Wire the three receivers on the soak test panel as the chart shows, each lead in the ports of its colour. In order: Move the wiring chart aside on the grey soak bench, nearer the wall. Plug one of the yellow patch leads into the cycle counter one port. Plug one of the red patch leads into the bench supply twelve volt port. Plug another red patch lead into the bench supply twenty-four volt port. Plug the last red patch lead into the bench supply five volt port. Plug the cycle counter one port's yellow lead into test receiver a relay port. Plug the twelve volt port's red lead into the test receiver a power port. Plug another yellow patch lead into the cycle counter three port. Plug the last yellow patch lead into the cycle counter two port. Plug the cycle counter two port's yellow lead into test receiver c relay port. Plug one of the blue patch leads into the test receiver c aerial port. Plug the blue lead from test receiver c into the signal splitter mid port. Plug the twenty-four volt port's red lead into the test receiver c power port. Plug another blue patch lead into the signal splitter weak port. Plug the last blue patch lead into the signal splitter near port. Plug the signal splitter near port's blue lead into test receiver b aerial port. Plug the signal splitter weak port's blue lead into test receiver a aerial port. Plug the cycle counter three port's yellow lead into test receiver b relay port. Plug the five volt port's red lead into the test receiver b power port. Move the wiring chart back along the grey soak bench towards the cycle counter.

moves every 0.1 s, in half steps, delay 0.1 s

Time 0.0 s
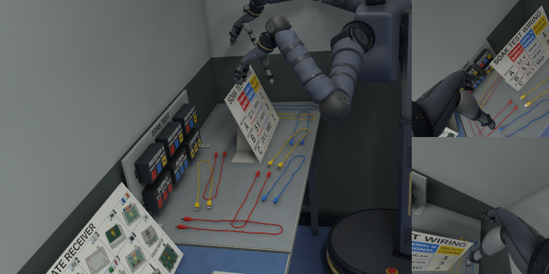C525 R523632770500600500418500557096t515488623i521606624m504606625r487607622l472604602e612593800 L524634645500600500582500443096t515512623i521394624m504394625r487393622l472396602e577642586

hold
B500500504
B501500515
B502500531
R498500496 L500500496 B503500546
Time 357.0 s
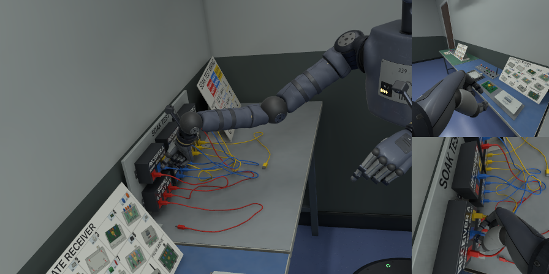C525 R435688613424564487534556575000t515538623i516559625m507545563r490543556l478542551e534657630 L563636476439575527560521577011t515472624i515435626m506457574r490460566l478461559e638679491

hold
hold
R498500500500500500500
R504500498t508525488
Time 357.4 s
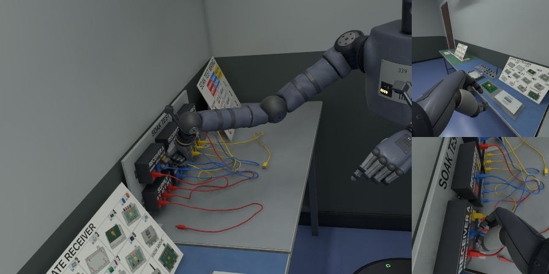C525 R435688613424564487535556575000t515538623i516559625m507545563r490543556l478542551e534657630 L563636476439575527560521577011t515472624i515435626m506457574r490460566l478461559e638679491

R502500500
Rt505519492i503478491
Rt501507498i501492498
Rt499499500i498501500
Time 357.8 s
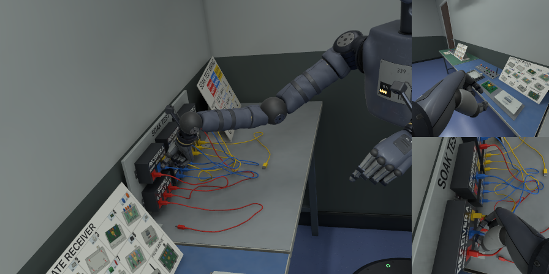C525 R436688613424564487535556575000t518538623i522559625m507545563r490543556l478542551e535658630 L562636476439575527560521577011t515472624i515435626m506457574r490460566l478461559e638679491

Rt498498500i495502499
Rt499497499i498503499
Rt500497500i499503500
Rt500498500
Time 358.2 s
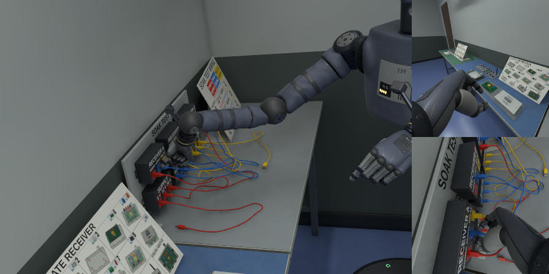C525 R436688613424564487535556575003t516535623i517561625m507545563r490543556l478542551e535658630 L562636476439575527560521577011t515472624i515435626m506457574r490460566l478461559e638679491

Rt500496500i499500500m500499503r500498502l500499502
R500500500t499496501i499500500m500499506r500499504l500499503
Ri499501500r500498507l501498506
Rl500499504
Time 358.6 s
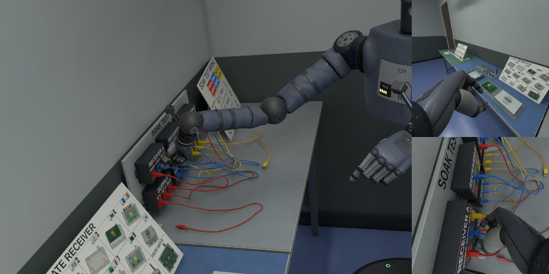C525 R436688613424564487535556575008t516530624i515563625m507544567r490542559l478541553e535658630 L562636476439575527560521577011t515472624i515435626m506457574r490460566l478461559e638679491

Rt500499500m499500502r500500504l500500502
Rm499500502r500500502l500500502
R502496500t500497500i500503500r500500502
R512478500500496500500m500500502
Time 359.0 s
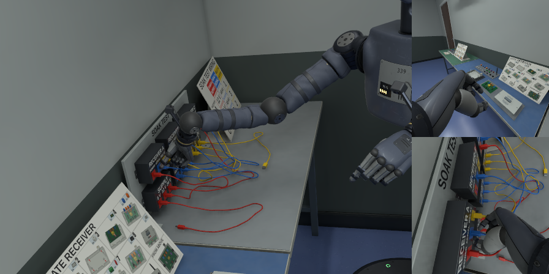C525 R436688613424564487535556575010t515529624i515565625m506544570r490541564l478540557e535658630 L562636476439575527560521577011t515472624i515435626m506457574r490460566l478461559e638679491

R524458501500492500500m500500502r500500502l501500502
R542444508502480500500m500500502r500499501
R559442518502470498500m500500502r500499501e521538563
R572470537504464498500m500500502l500499501e533550587
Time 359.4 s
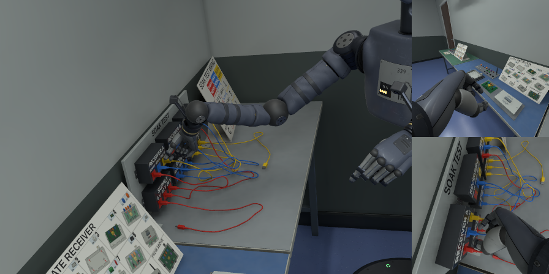C525 R442678614426564480527555579014t515527624i515568625m506544572r490541566l479540559e536662634 L562636476439575527560521577011t515472624i515435626m506457574r490460566l478461559e638679491

R578500553506464500500m500500502e548556598
R578522561506464500500e560556604
R576528561506464500500e566544605
R576528561506462500500
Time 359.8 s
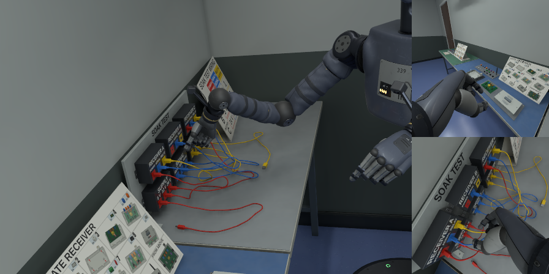C525 R459679624433565464505552585014t515527624i515568625m506543574r490540566l479539560e546673654 L562636476439575527560521577011t515472624i515435626m506457574r490460566l478461559e638679491

R576526561508464500500
R574526559510464502500
R572524557510464502500
R572522557510464504500e588492597
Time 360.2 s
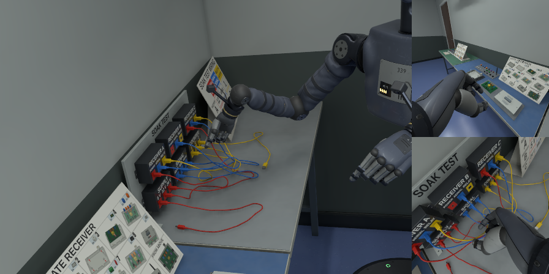C525 R476684636444567452482547586014t515527624i515568625m506543574r490540566l479539560e562678676 L562636476439575527560521577011t515472624i515435626m506457574r490460566l478461559e638679491

R574522555512466504500e594484592
R574522553512466506500
R572520553512468508500
R570522553512468508500
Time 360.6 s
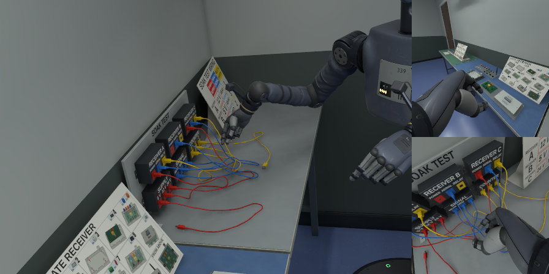C525 R492689648455570444458538582014t515527624i515568625m506543574r490540566l479539560e582676695 L562636476439575527560521577011t515472624i515435626m506457574r490460566l478461559e638679491

R568524553512468508500
R568526551514468509500e619470535
R568528551515468513500e621462527
R566532549513468514500
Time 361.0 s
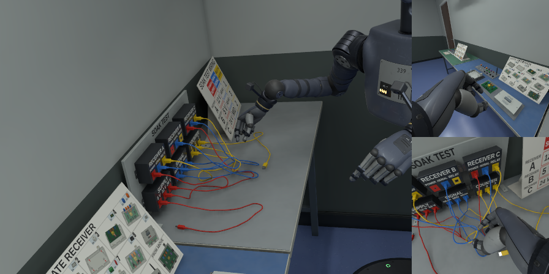C525 R507694659464573442437527573014t515527624i515568625m506543574r490540566l479539560e607671704 L562636476439575527560521577011t515472624i515435626m506457574r490460566l478461559e638679491

R564536550511470514500
R560538548511470516500e598460498
R558540548511468518500e588466491
R556546544509468518500e570462493
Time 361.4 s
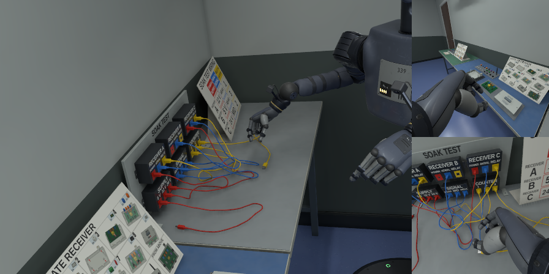C525 R520702669470574440419514558014t515527624i515568625m506543574r490540566l479539560e630662707 L562636476439575527560521577011t515472624i515435626m506457574r490460566l478461559e638679491

R550552540509472518500e546454506
R535558529507480514500e522476503
R519562513504486510500e506506494
R506552502e501528482
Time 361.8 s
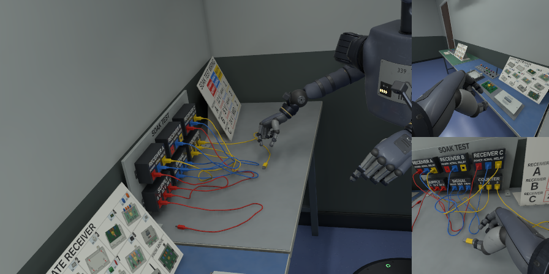C525 R530713676472574439410501543014t515527624i515568625m506543574r490540566l479539560e641655707 L562636476439575527560521577011t515472624i515435626m506457574r490460566l478461559e638679491

R500540496e501538474
R500522494
R500508496
hold
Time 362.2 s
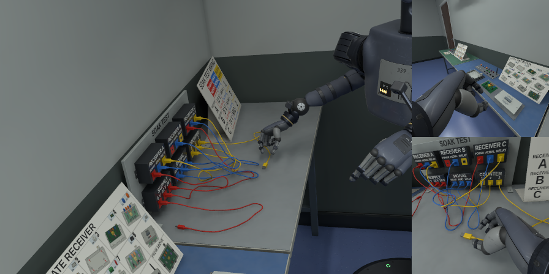C525 R530720676472574439409500541014t515527624i515568625m506543574r490540566l479539560e641660703 L562636476439575527560521577011t515472624i515435626m506457574r490460566l478461559e638679491

hold
R494502488
R485506475500498500500
R481520465500496500500
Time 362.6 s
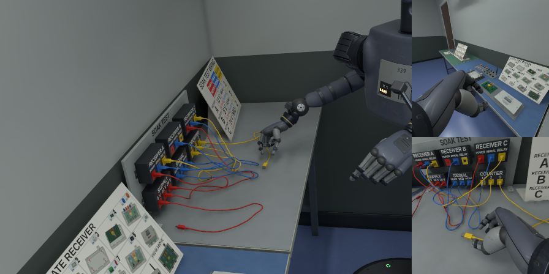C525 R529721674473574439409500541014t515527624i515568625m506543574r490540566l479539560e641662702 L562636476439575527560521577011t515472624i515435626m506457574r490460566l478461559e638679491

R481534467500494500500
R489536478
R496530492
R500520498
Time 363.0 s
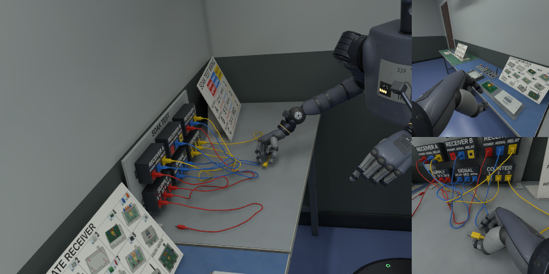C525 R526727668475574438407500538014t515527624i515568625m506543574r490540566l479539560e636668700 L562636476439575527560521577011t515472624i515435626m506457574r490460566l478461559e638679491

R502512500
hold
R500506500t499500500
Rt499506499i500494499m500500499r500500499l500500499
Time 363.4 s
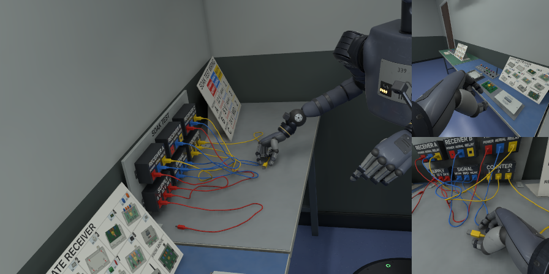C525 R526729668474574438408500538014t516527624i515568625m506543574r490540566l479539560e635668700 L562636476439575527560521577011t515472624i515435626m506457574r490460566l478461559e638679491

Rt500514497i502487497m500500497r500500497l501500497
Rt501522493i503479493
Rt501521493i503481493m500500497r500500497l501501497
Ri502483494m500500497r500500497l501500497
